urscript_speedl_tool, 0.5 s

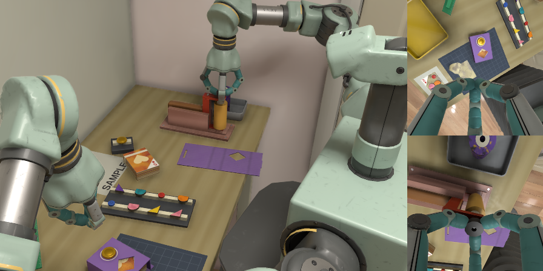R 63 625 1109, 0 100 -1, 84 0 -54, 19, tips 0 -19 132, 15 9 132, -14 8 132. L -170 509 515, 7 97 25, 24 -26 93, 0, tips 0 7 146, 6 -5 147, -7 -4 147. Base. Camera 744, 1 56 83, 100 -2 0

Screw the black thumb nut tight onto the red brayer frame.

speedl(in_tool([0.000, -0.001, -0.001, 0.01, 0.01, 2.02]), a=5) # right
rq_move(247) # right
set_thumb([0.000, 0.000, 0.000]) # right
set_index([0.000, 0.000, 0.000]) # right
set_middle([0.000, 0.000, 0.000]) # right
speedl(in_tool([0.000, 0.000, 0.000, 0.00, 0.00, 0.00]), a=5) # left
rq_move(255) # left
set_thumb([0.000, 0.000, 0.000]) # left
set_index([0.000, 0.000, 0.000]) # left
set_middle([0.000, 0.000, 0.000]) # left
set_base([0.000, 0.000, 0.000])
